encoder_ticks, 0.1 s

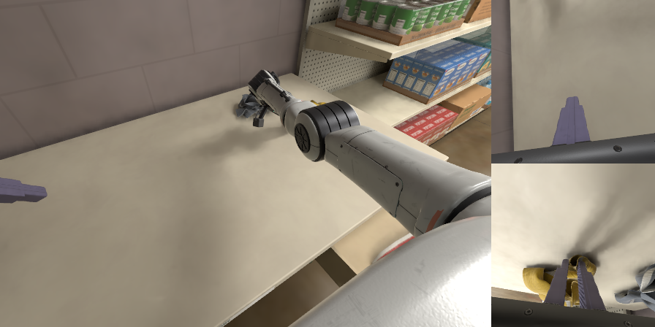R joints 70 15 -1 12 -33 -69 -104, 649 -562 842, 10 -63 -77, 99 16 0, 18. L joints 61 38 -45 101 66 -85 -46, 574 137 989, 41 -37 -84, -90 -1 -43, 0. Torso joints 357. Base. Head -32 44. Camera 140 -44 1330, 61 -38 -70, -53 -85 0
2845,2219,2042,2186,1671,1259,863,18,2742,2480,1533,3195,2803,1082,1523,0,357,0,0,2048,1684,2549

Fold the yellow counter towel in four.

2845,2220,2042,2186,1671,1259,863,12,2742,2480,1533,3195,2803,1082,1523,0,357,0,0,2048,1685,2549
